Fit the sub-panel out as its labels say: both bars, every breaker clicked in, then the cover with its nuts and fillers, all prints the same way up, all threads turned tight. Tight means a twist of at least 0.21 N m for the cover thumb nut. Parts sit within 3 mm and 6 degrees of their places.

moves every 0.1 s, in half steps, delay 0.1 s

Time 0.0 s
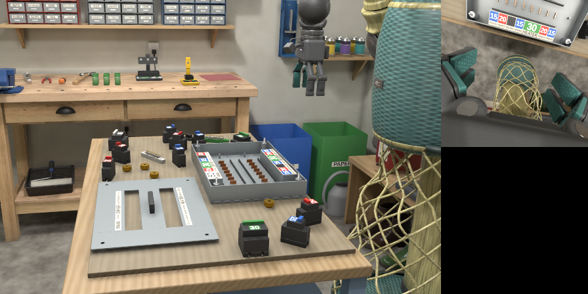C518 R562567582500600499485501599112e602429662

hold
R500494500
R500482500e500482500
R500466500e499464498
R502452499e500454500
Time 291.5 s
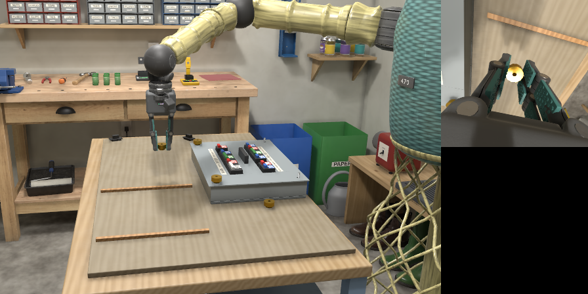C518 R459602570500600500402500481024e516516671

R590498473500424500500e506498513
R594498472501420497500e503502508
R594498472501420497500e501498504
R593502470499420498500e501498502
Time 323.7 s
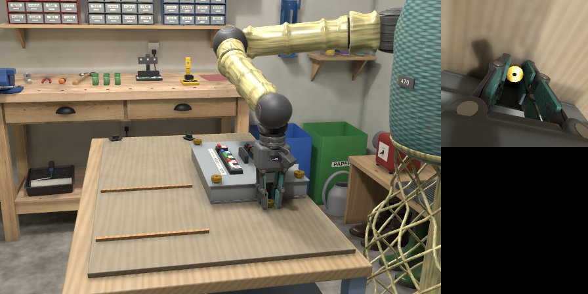C518 R530625525500600500402500479023e507541640

R500470500
R500456500e499478503
R500446500e499478504
R500450500e499474503
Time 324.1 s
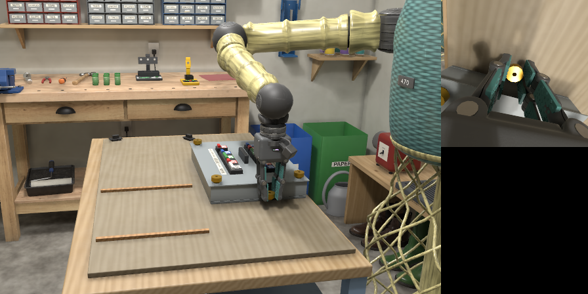C518 R530618525500600500402500479023e507538640

R499464498e499480503
R502482499
hold
hold
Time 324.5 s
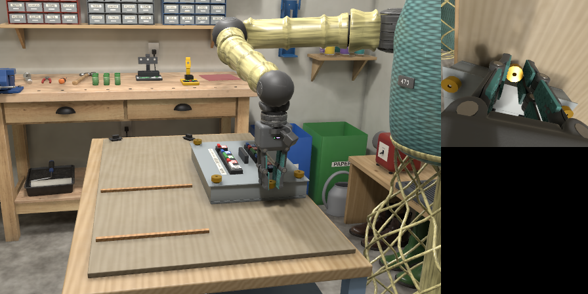C518 R530612525500600500402500479023e507534641

R500500500
hold
R500498500
R500492500
R501482502500498500500
R501466510502494499500
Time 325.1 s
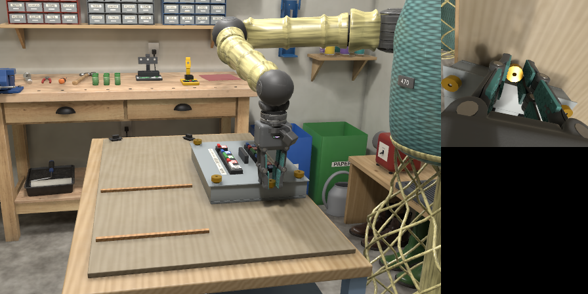C518 R530611525500600500402500479023e507533641

R503456522502486499500e503476522
R503464546500472500500e510480547
R505478570500458500500e516484573
R505490595500444500500e526488601
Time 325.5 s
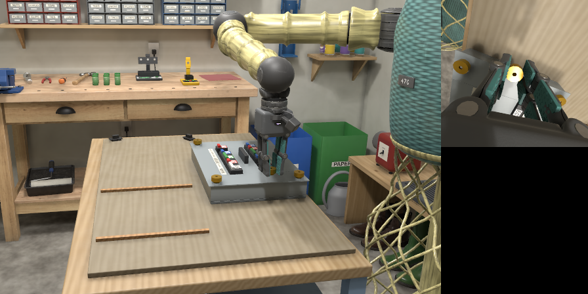C518 R530604530500600500405500468023e508529646

R507496612500432500500e537490614
R510498621502426499500e545492626
R510498623502424499500e557492629
R509500626502424499500e567492629
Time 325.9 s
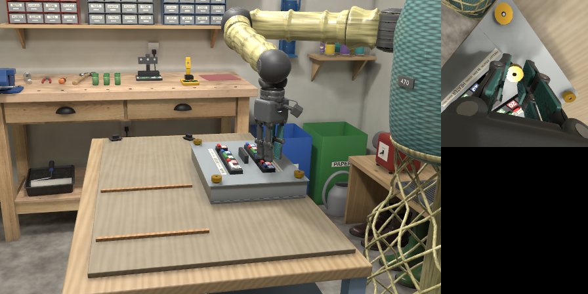C518 R532602553499600500431499428023e515526670

R507500626500424500500e579490627
R507500625500424500500e588496628
R509500626502422499500
R509500624502424499500
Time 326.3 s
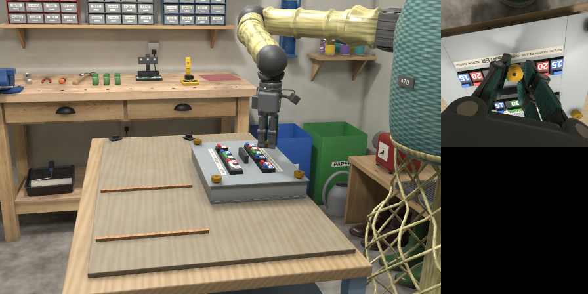C518 R533602581499600499481499402023e532525699

R509500619502426499500e614506611
R507498614500430500500e618514599
R507500607500432500500
R505504587500444500500
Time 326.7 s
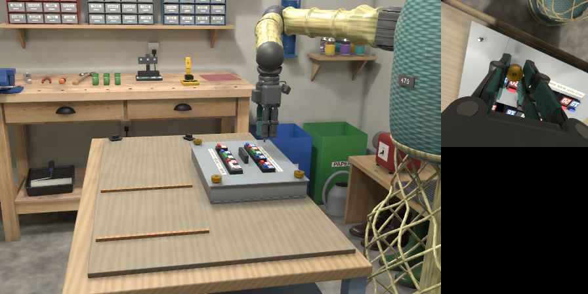C518 R535603607500600499535500406023e557526723

R506510566503458501500
R502516537503476501500
R500516517502488499500
R499512504
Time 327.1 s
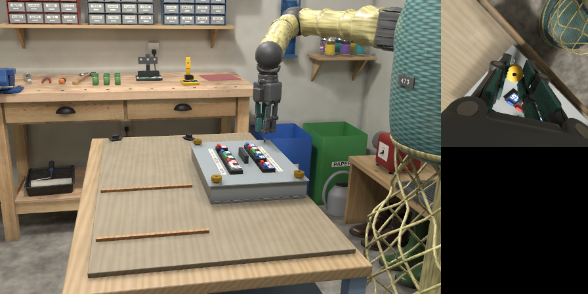C518 R536605622499600499563500422023e574527734

R500504500
hold
hold
R502500499
